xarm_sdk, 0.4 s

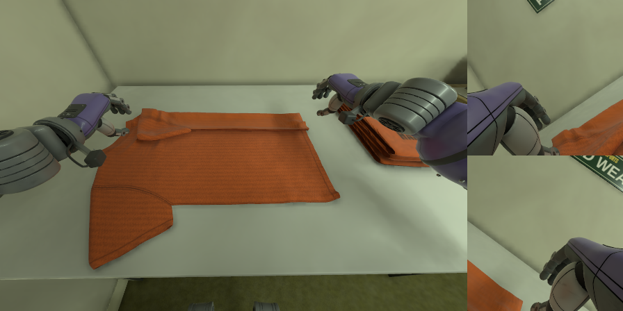R 621 -255 918, 55 6 -83, 83 10 55, 36, tips 15 21 125, 21 72 126, 4 72 125, -12 72 122. L 541 286 917, 64 0 -77, -77 0 -64, 36, tips 15 -21 124, 21 -72 125, 4 -72 125, -13 -72 121. Base. Head 0 49. Camera 200 0 1164, 66 0 -75, 0 -100 0
right.set_servo_cartesian([621.4, -255.4, 918.3, 146.6, 0.3, 96.6])
right.set_gripper_position(317)
right.move_thumb(15.0, 21.4, 124.5)
right.move_index(21.1, 72.1, 125.6)
right.move_middle(4.1, 72.3, 125.5)
right.move_ring(-12.5, 72.4, 121.8)
left.set_servo_cartesian([541.0, 286.4, 917.1, -140.2, 0.0, -89.6])
left.set_gripper_position(318)
left.move_thumb(15.2, -21.2, 124.2)
left.move_index(20.8, -72.1, 125.2)
left.move_middle(3.9, -72.2, 125.2)
left.move_ring(-12.8, -72.3, 121.2)
base.move(0.0, 0.0, 0.0)
head.move(-0.1, 48.7)

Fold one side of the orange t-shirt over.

right.set_servo_cartesian([616.0, -256.8, 925.7, 146.7, 0.3, 96.7])
right.set_gripper_position(318)
right.move_thumb(15.0, 21.0, 124.6)
right.move_index(21.4, 72.4, 125.2)
right.move_middle(4.1, 72.5, 125.6)
right.move_ring(-12.1, 72.9, 121.1)
left.set_servo_cartesian([534.8, 285.9, 924.7, -140.2, 0.0, -89.7])
left.set_gripper_position(320)
left.move_thumb(15.2, -21.3, 124.3)
left.move_index(20.8, -72.0, 125.2)
left.move_middle(4.4, -71.9, 125.4)
left.move_ring(-12.7, -72.4, 121.2)
head.move(-0.1, 48.5)
